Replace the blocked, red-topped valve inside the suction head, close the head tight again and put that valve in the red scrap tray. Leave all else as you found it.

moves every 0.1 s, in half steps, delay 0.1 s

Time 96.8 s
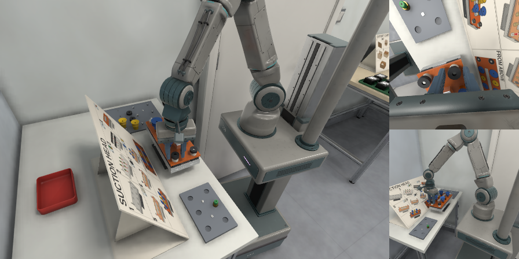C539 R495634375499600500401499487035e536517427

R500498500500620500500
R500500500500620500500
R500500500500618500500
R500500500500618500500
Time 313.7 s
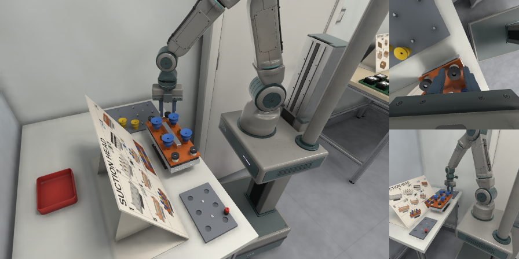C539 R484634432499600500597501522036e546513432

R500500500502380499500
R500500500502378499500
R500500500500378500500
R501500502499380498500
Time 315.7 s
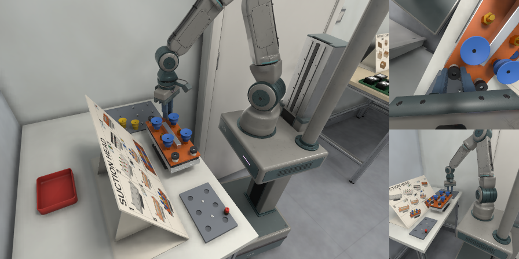C539 R484634433500600501449501414024e545515449

R500500500500622500500
R500500500500622500500
R500500500500622500500
R500500500500622500500
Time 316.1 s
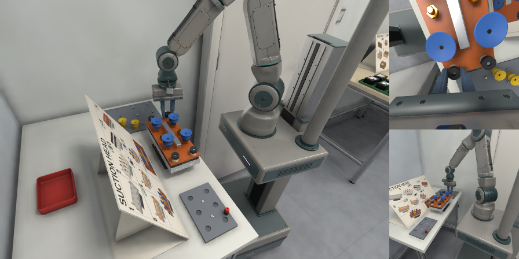C539 R484634432500600500401500484024e545514444

R500500500500622500500
R500500500500620500500
R500500500500620500500
R500500500500622500500e501498490
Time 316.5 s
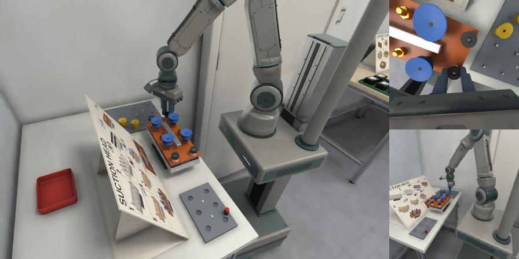C539 R484634432499600500425500566024e546513440

R500500500500622500500
R500500500500622500500
R500500500500620500500
R500500500500620500500
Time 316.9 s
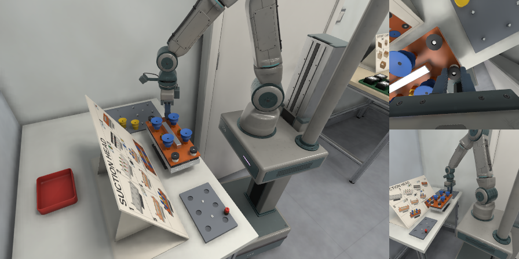C539 R484634432499600500504500600024e546513437

R500500500500622500500
R500500500500622500500
R500500500500622500500
R500500500500620500500
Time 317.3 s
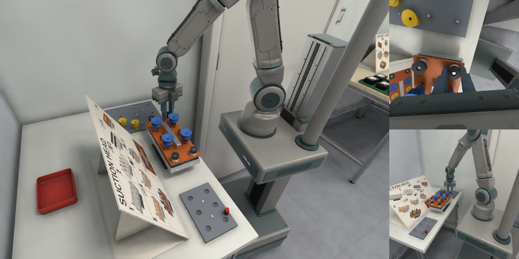C539 R484634432499600500580500560024e546513433

R500500500500622500500
R500500500500622500500
R500500500500622500500
R500500500500620500500e499500491
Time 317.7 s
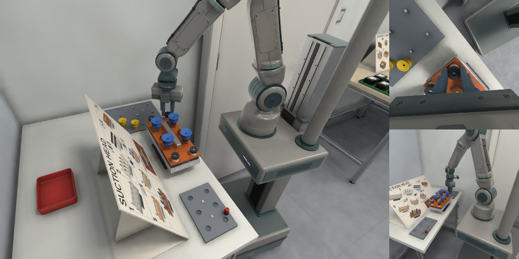C539 R484635432500600500597501477024e546513430

R500500500500612500500
R500500500500572500500
R500500500500528500500
hold
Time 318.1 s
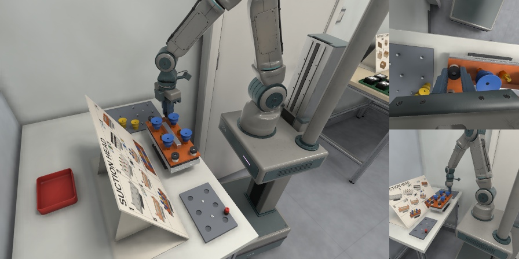C539 R484635432500600500564500423024e546513428

hold
R500500500500450500511
R500500500500402500500
R501500502500380500500
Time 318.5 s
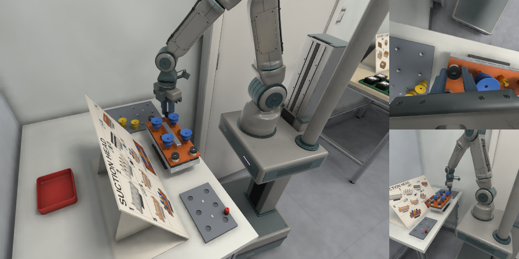C539 R484635432500600500579501439035e546513428

R501500502500378500500
R500500500500378500500
R500500500500380500500
R500500500500380500500
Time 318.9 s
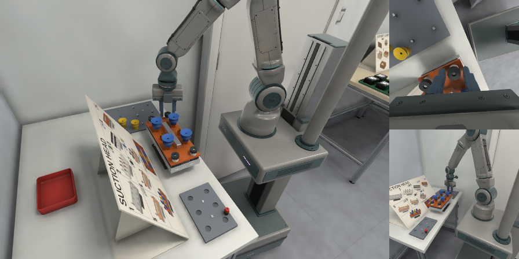C539 R484635432499600500597501523035e546513431

R500500500500378500500
R500500500500378500500
R500500500500378500500
R500500500500380500500
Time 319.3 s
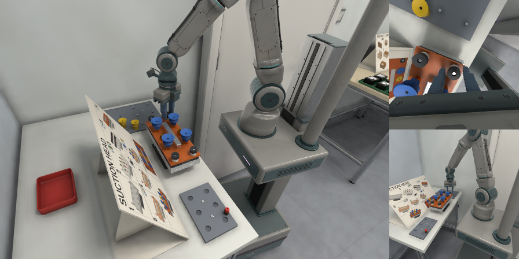C539 R484635432499600500544500590035e546513434

R500500500502380499500
R500500500502378499500
R500500500500378500500
R501500502500380500500
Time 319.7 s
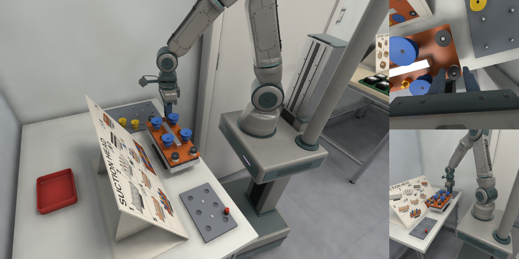C539 R484635432499600501459499591035e545513437

R501500502500380500500e500502523
R500500500500378500500
R498500501500378500500
R500500500500378500500
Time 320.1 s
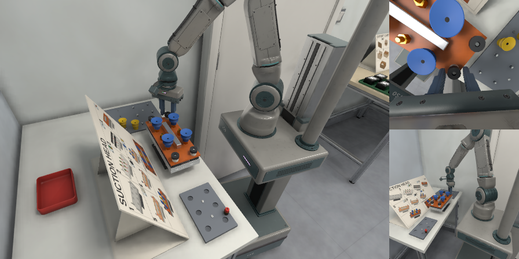C539 R484635433499600500403499526035e545513441

R499500498500380500500
R500500500500380500500
R500500500500380500500
R500500500500378500500
